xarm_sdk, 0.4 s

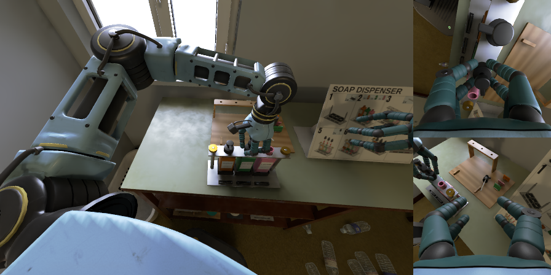R 540 -230 250, 30 70 -64, 91 -41 -2, 50, tips 19 -33 131, 19 33 131, -19 33 131, -19 -33 131. L 425 24 161, 0 1 -100, 74 67 1, 12, tips 19 14 131, 19 -15 131, -19 -16 131, -19 17 131. Base. Camera 123 32 534, 57 28 -77, 44 -90 0
right.set_servo_cartesian([540.2, -230.3, 249.6, -178.6, -49.9, 65.0])
right.set_gripper_position(383)
right.move_thumb(18.5, -33.4, 131.1)
right.move_index(18.6, 33.2, 131.0)
right.move_middle(-18.6, 33.2, 131.0)
right.move_ring(-18.6, -32.8, 130.7)
left.set_servo_cartesian([424.7, 23.9, 160.7, 179.6, -0.2, 132.2])
left.set_gripper_position(94)
left.move_thumb(18.7, 14.0, 131.2)
left.move_index(18.6, -14.6, 131.1)
left.move_middle(-18.6, -16.5, 130.5)
left.move_ring(-18.6, 16.6, 130.7)
base.move(0.0, 0.0, 0.0)

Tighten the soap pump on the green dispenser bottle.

right.set_servo_cartesian([540.2, -230.3, 249.7, -178.6, -49.8, 65.0])
right.set_gripper_position(386)
right.move_thumb(18.6, -33.0, 130.5)
right.move_index(18.6, 33.7, 130.6)
right.move_middle(-18.6, 33.3, 130.9)
right.move_ring(-18.6, -32.9, 130.7)
left.set_servo_cartesian([424.1, 24.3, 160.4, 179.7, -0.3, 130.7])
left.set_gripper_position(4)
left.move_thumb(18.8, -0.4, 124.8)
left.move_index(18.6, 6.8, 121.9)
left.move_middle(-18.6, 3.0, 122.1)
left.move_ring(-18.6, -3.7, 122.3)
